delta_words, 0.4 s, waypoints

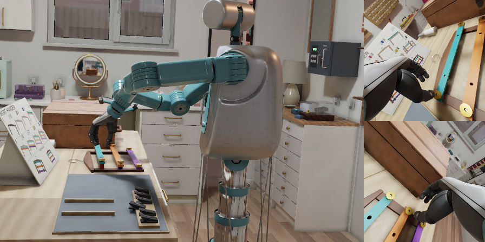R -293 412 2292, 0 100 0, -20 0 98, 33, tips 15 23 124, 24 71 125, 6 71 125. L -300 414 1979, 0 100 0, 93 0 -37, 34, tips 14 -23 124, 24 -72 126, 6 -71 125. Base. Camera 530, 1 15 99, 100 -5 0

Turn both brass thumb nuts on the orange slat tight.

R up 1 away 1 ccw 20 close 1t500501500i500500500m500500500 L right 8 down 1 ccw 7 close 1t500500500i501501500m500500500 B500500500
